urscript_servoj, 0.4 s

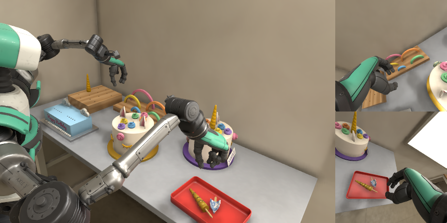R joints 96 69 -65 93 -104 79 -158, 573 -370 1092, 0 0 -100, 100 1 0, 16, tips 15 31 125, 24 62 125, 6 62 126, -10 40 66, -21 39 60. L joints 132 64 -99 124 73 -100 87, 467 258 1112, 5 3 -100, -83 -56 -6, 30, tips 15 -25 125, 24 -69 125, 7 -70 125, -10 -41 66, -21 -39 59. Torso joints 233. Base. Camera 216 -859 1553, 37 81 -46, 92 -39 6
servoj([1.6684, 1.1999, -1.1290, 1.6247, -1.8120, 1.3754, -2.7533]) # right
rq_move(212) # right
set_thumb([0.015, 0.031, 0.125]) # right
set_index([0.024, 0.062, 0.125]) # right
set_middle([0.006, 0.062, 0.126]) # right
set_ring([-0.010, 0.040, 0.066]) # right
set_little([-0.021, 0.039, 0.060]) # right
servoj([2.3061, 1.1186, -1.7339, 2.1576, 1.2747, -1.7469, 1.5184]) # left
rq_move(176) # left
set_thumb([0.015, -0.025, 0.125]) # left
set_index([0.024, -0.069, 0.125]) # left
set_middle([0.007, -0.070, 0.125]) # left
set_ring([-0.010, -0.041, 0.066]) # left
set_little([-0.021, -0.039, 0.059]) # left
set_torso([0.233])
set_base([0.000, 0.000, 0.0000])

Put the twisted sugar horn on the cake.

servoj([1.6686, 1.2002, -1.1293, 1.6258, -1.8131, 1.3759, -2.7526]) # right
set_index([0.024, 0.061, 0.125]) # right
servoj([2.3417, 1.4068, -1.7438, 2.1877, 1.2121, -1.7521, 1.3114]) # left
set_index([0.024, -0.070, 0.125]) # left
set_ring([-0.010, -0.041, 0.065]) # left
set_little([-0.022, -0.039, 0.059]) # left
set_base([0.000, 0.000, -0.0001])
